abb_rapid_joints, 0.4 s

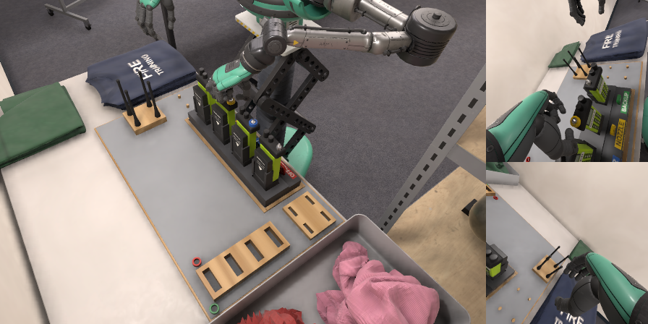R joints 102 45 -85 135 65 -87 80, 384 -45 274, 0 0 -100, 98 18 0, 47, tips 15 16 124, 21 78 126, 4 77 125, -13 77 122, -28 80 109. L joints 114 102 -109 138 89 -56 -3, 354 264 209, -1 0 -100, -78 63 0, 18, tips 17 -24 106, 17 -70 108, 6 -43 72, -10 -42 61, -22 -39 57. Torso joints 290. Base. Camera 698 825 786, -35 -51 -79, -82 57 0
T_ROB_R: MoveAbsJ [101.8,44.9,-84.8,134.8,64.7,-87.0,80.2], vmax, fine, tool0;
T_ROB_R: g_MoveTo 46.7;
T_ROB_R: Set_thumb [14.9,15.7,124.4];
T_ROB_R: Set_index [20.8,77.6,125.9];
T_ROB_R: Set_middle [3.8,77.2,125.4];
T_ROB_R: Set_ring [-13.0,77.4,121.7];
T_ROB_R: Set_little [-27.9,79.7,109.3];
T_ROB_L: MoveAbsJ [113.8,102.4,-109.2,138.1,89.3,-56.1,-3.4], vmax, fine, tool0;
T_ROB_L: g_MoveTo 18.1;
T_ROB_L: Set_thumb [16.7,-23.7,106.4];
T_ROB_L: Set_index [16.9,-70.3,107.6];
T_ROB_L: Set_middle [6.5,-43.3,71.8];
T_ROB_L: Set_ring [-10.1,-41.6,60.7];
T_ROB_L: Set_little [-21.5,-39.2,57.2];
Set_torso [290.2];
Set_base [0.0,0.0,0.0];

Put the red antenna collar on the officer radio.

T_ROB_R: g_MoveTo 46.6;
T_ROB_R: Set_thumb [15.1,15.6,124.4];
T_ROB_R: Set_index [20.8,77.7,125.9];
T_ROB_R: Set_middle [3.8,77.5,125.3];
T_ROB_R: Set_ring [-13.0,77.5,121.7];
T_ROB_R: Set_little [-27.8,79.4,109.2];
T_ROB_L: MoveAbsJ [112.8,94.6,-106.8,123.4,89.4,-54.6,-6.8], vmax, fine, tool0;
T_ROB_L: g_MoveTo 19.7;
T_ROB_L: Set_thumb [16.6,-22.7,106.3];
T_ROB_L: Set_index [16.9,-71.3,107.6];
T_ROB_L: Set_middle [6.5,-43.9,73.5];
T_ROB_L: Set_ring [-10.0,-41.6,64.0];
T_ROB_L: Set_little [-21.4,-39.0,59.8];
Set_base [-0.1,0.0,0.0];
